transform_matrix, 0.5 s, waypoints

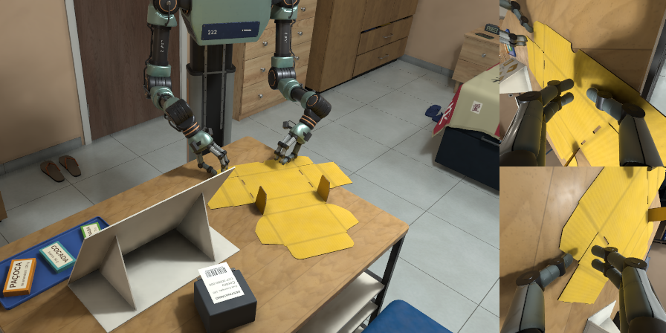R 528 -172 29, 43 47 -77, 51 58 64, 27, tips 0 -23 145, 12 21 147, -12 21 147. L 524 70 24, 27 -65 -71, -26 66 -71, 18, tips 0 14 143, 12 -21 147, -12 -21 147. Base. Camera 1807 -625 955, -76 34 -56, 36 93 7
right matrix: -0.744 0.509 0.434 0.528 0.668 0.579 0.467 -0.172 -0.014 0.637 -0.771 0.029; gripper: 0.027; thumb: 0.000 -0.023 0.145; index: 0.012 0.021 0.147; middle: -0.012 0.021 0.147
left matrix: -0.928 -0.257 0.270 0.524 -0.373 0.657 -0.655 0.070 -0.009 -0.708 -0.706 0.024; gripper: 0.018; thumb: 0.000 0.014 0.143; index: 0.012 -0.021 0.147; middle: -0.012 -0.021 0.147
base: 0.000 0.000 0.000

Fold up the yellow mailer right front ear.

right matrix: -0.744 0.499 0.444 0.527 0.668 0.556 0.495 -0.159 0.000 0.665 -0.747 0.056; gripper: 0.015; thumb: 0.000 -0.021 0.145
left matrix: -0.928 -0.263 0.264 0.524 -0.373 0.656 -0.657 0.069 0.000 -0.708 -0.706 0.014; gripper: 0.051; thumb: 0.000 0.048 0.148
base: 0.000 0.000 0.001
